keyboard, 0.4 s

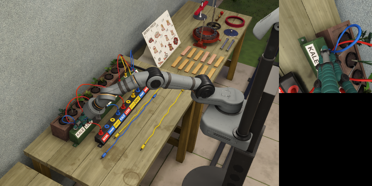R -291 1317 1241, -58 81 7, -81 -58 5, 16. Base. Camera 1417, 2 66 76, 100 -3 0

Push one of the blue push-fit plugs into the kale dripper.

> r4 z11
